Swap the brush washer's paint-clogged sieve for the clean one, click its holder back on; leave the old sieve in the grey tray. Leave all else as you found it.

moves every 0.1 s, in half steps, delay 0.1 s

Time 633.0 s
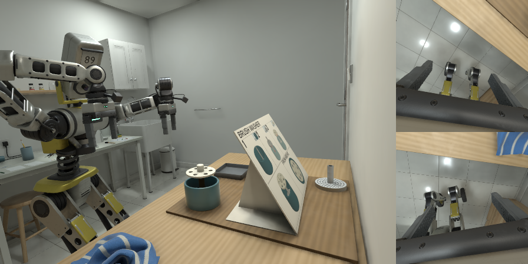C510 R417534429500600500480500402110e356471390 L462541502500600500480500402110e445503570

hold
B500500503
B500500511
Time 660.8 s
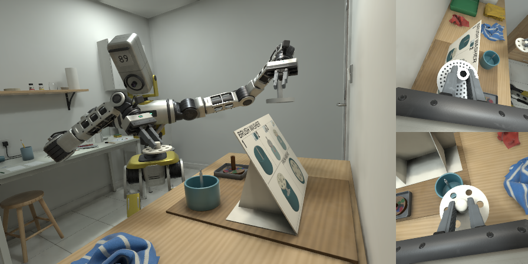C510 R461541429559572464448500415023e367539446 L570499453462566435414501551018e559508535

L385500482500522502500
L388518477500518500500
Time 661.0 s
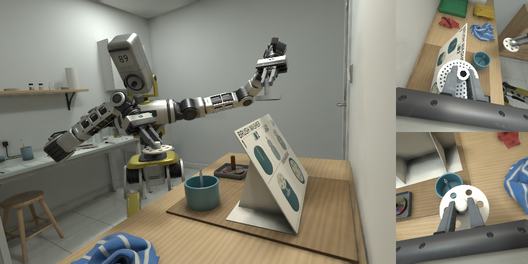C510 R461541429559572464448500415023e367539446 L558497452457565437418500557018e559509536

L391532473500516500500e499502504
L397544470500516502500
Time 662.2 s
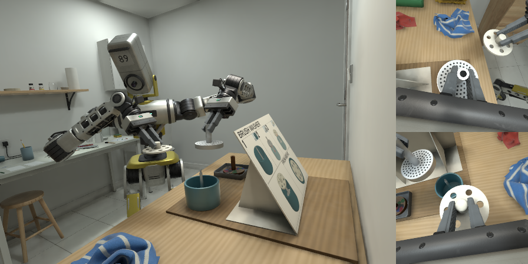C510 R461541429559572464448500415023e367539446 L502534431445570454435500576018e558504523

L487552482505500495500
L495528491
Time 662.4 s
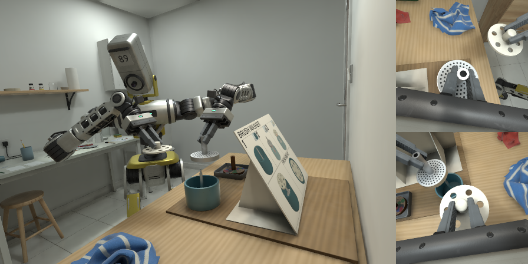C510 R461541429559572464448500415023e367539446 L498542428446572456436500577018e556504518

hold
L500502500
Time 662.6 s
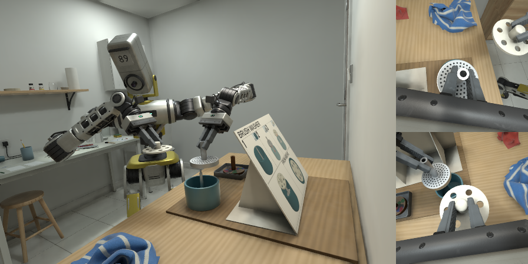C510 R461541429559572464448500415023e367539446 L497546427447573456436500577018e556504516

hold
L498500498
L491502493
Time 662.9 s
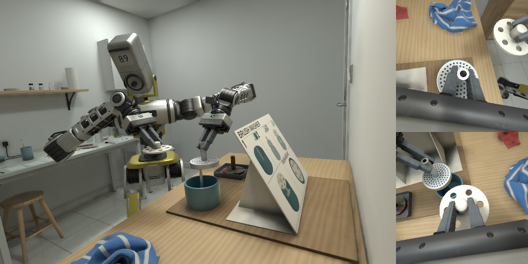C510 R461541429559572464448500415023e367539446 L497546427447573456436500577018e556504516

L484504487500502500500
L482512485
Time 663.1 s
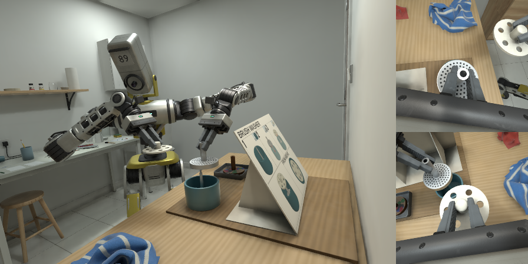C510 R461541429559572464448500415023e367539446 L496546426447573456436500577018e556503515

L486522486
L493530493
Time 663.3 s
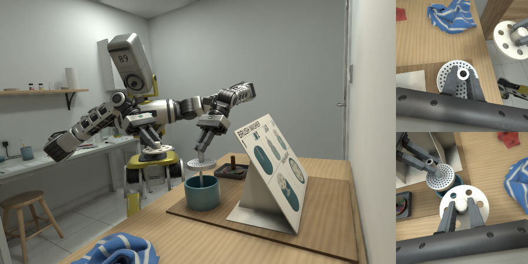C510 R461541429559572464448500415023e367539446 L494547424447573457437500578018e555503513

L498530498
L500530502e499500496
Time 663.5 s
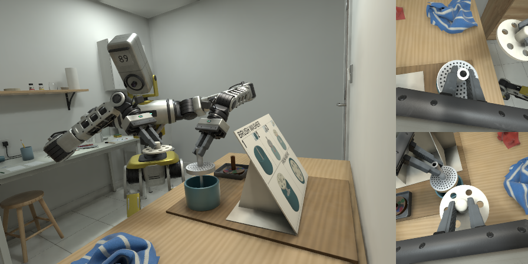C510 R461541429559572464448500415023e367539446 L494550423447573457437500578018e554503511

L500526500e499500496
L500514500
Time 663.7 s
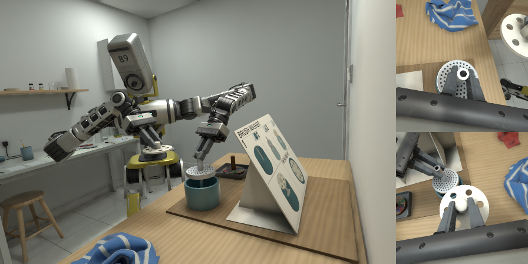C510 R461541429559572464448500415023e367539446 L494554423447573457437500578018e554503511

L500506500
hold
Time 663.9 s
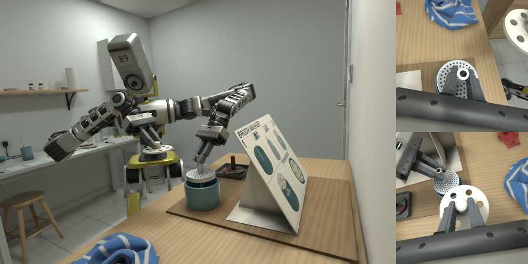C510 R461541429559572464448500415023e367539446 L493556423447573457437500578018e554504511

hold
L500520500
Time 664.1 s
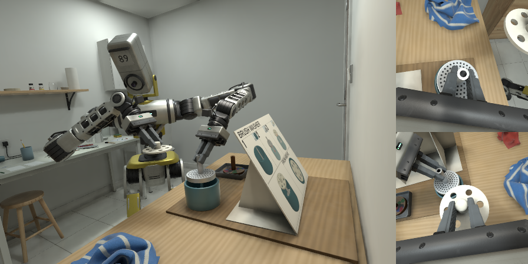C510 R461541429559572464448500415023e367539446 L493556423447573457437500578018e554504511

L500542500
L502564500
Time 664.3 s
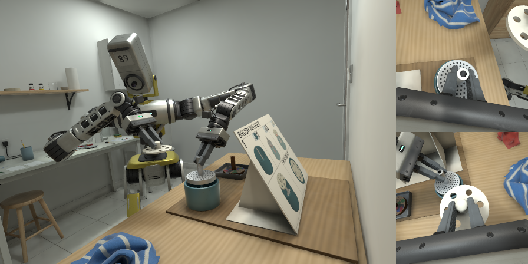C510 R461541429559572464448500415023e367539446 L493559423447573457437500578018e554504510

L502574500498500498500
L500566502
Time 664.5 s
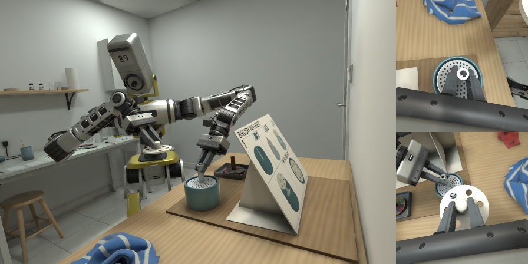C510 R461541429559572464448500415023e367539446 L494566423447573457437500578018e554506509

L500546502500500500500
L500528500
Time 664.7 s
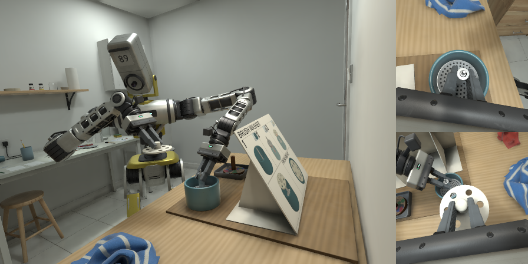C510 R461541429559572464448500415023e367539446 L493573423447573456437501578018e554509508

L500516500500500500522
L500508500
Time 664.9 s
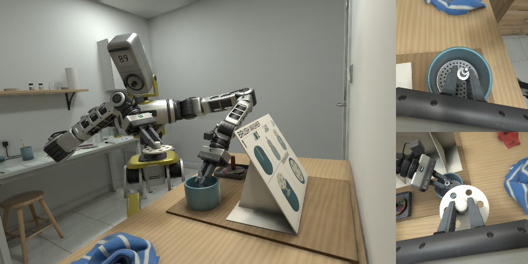C510 R461541429559572464448500415023e367539446 L493575423447573457437501578021e554510507

hold
hold
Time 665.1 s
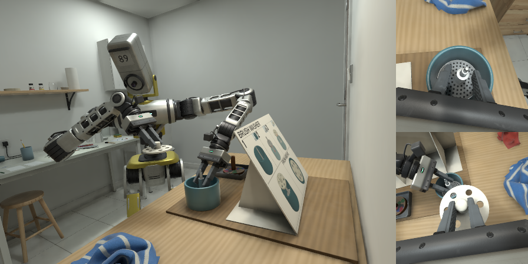C510 R461541429559572464448500415023e367539446 L493576423447573456437501578040e554510507

L500496500
L505484505
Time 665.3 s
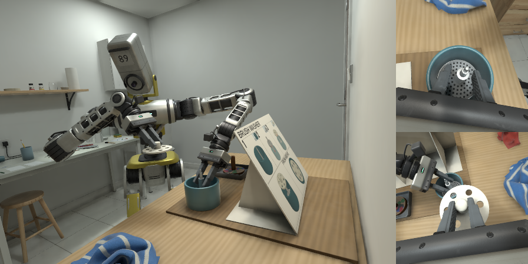C510 R461541429559572464448500415023e367539446 L493576423447573456437501578040e554510507

L513468510500500500506
L520450517
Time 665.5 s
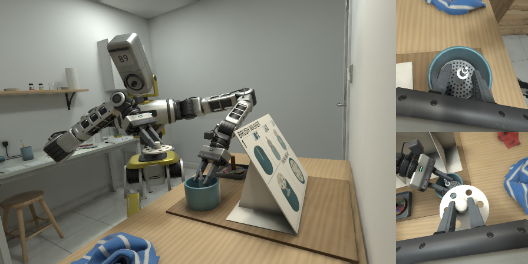C510 R461541429559572464448500415023e367539446 L494574424447573456437501578040e554510508

R502500500 L525438522500500500520
R521506497 L530436527
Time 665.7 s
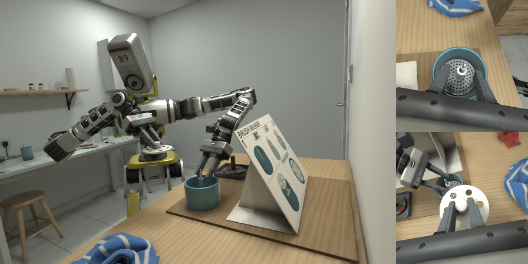C510 R461541429559572464448500415023e367539446 L497568426447573456437501578060e555509511

R544512493 L534440532502500500513
R567520488 L541440539
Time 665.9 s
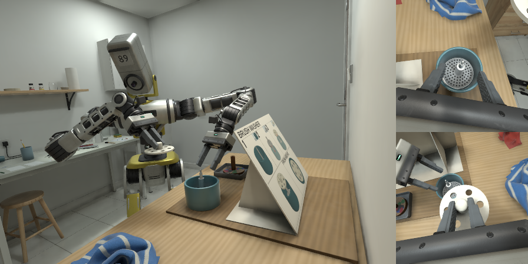C510 R464542428559572464448500415023e368539446 L500561429448573456437501577075e557509517

R583528487500500502500e573504501 L546436546500502500513
R591532488 L549434550
